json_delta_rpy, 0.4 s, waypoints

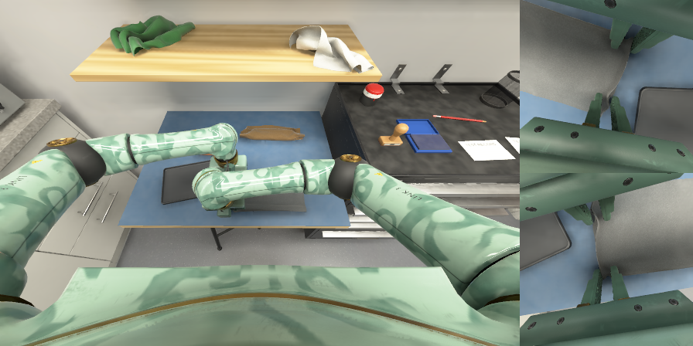R 334 95 834, 16 -3 -99, 4 -100 4, 17. L 429 92 834, -7 -5 -100, -3 100 -4, 17. Base. Head 0 58. Camera 127 0 1381, 53 0 -85, 0 -100 0

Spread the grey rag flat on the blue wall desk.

{"right": {"position": {"x": 0.4, "y": -4.3, "z": -2.4}, "rotation": {"roll": -0.8, "pitch": 0.0, "yaw": 0.0}, "grip": 0.10}, "left": {"position": {"x": 0.3, "y": -2.9, "z": -2.3}, "rotation": {"roll": -0.4, "pitch": 0.0, "yaw": 0.0}, "grip": 0.11}, "base": {"forward": 0.0, "left": -0.1, "turn_left": 0.0}}
